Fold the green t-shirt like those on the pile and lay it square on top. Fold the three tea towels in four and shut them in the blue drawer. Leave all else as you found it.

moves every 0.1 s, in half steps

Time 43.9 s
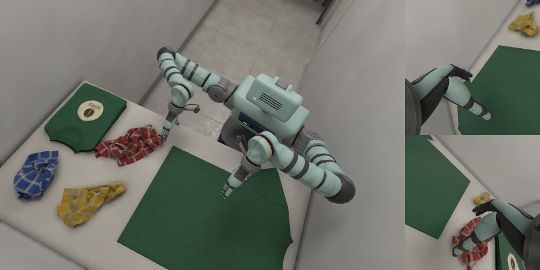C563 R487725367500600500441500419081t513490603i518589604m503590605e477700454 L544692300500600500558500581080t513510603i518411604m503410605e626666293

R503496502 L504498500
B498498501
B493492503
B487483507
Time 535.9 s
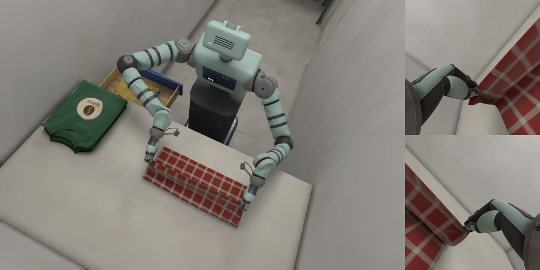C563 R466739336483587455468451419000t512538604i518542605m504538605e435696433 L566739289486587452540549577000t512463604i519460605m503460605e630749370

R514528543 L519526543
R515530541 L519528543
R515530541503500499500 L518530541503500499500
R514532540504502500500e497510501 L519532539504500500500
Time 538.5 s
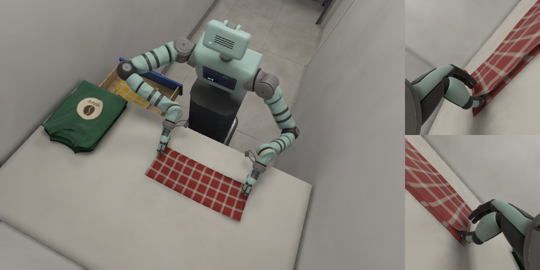C563 R477763360485591460467457416031t513518604i518561605m504561605e432709436 L577763313483591461542542580030t513482605i517439606m504439605e648761392

hold
L500498500
Rt499500500 L502498501
R500498504 L505496503
R500498507 L509496505
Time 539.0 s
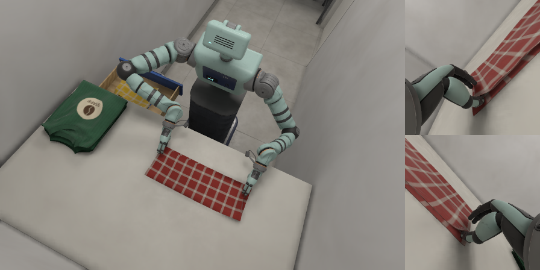C563 R476764360485591460467458416030t513518604i518561605m504561605e432709436 L578763313483591461542542580030t513482605i517439606m504439605e648761393

R502496513e500494500 L512496507
R504496516 L516494509
R505492519 L521492512
R506488522 L524488514
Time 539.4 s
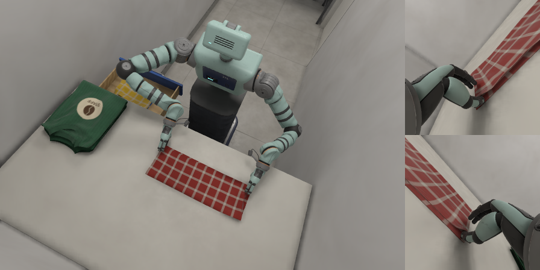C563 R477763364485591460467457416030t512518604i518561605m504561605e431708437 L582763315483591461542542580030t513482605i517439606m504439605e651760395

R508480526 L525480517
R508474526 L521474519
R506464522t501500500 L515464518
R505456515 L507454516
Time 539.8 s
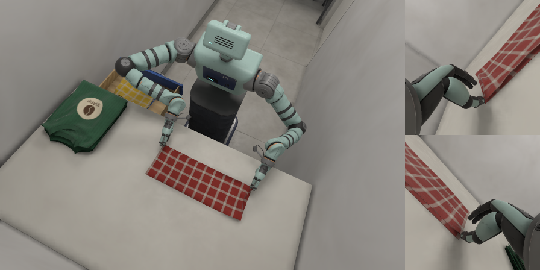C563 R479757368485590460467457416031t512518604i518561605m504561605e430706438 L586756318483590461542542580030t513482605i517439606m504439605e656756397

R505450507e502466504 L497450512
R503452502 L491452508
R502470501 L493468505
R501488503
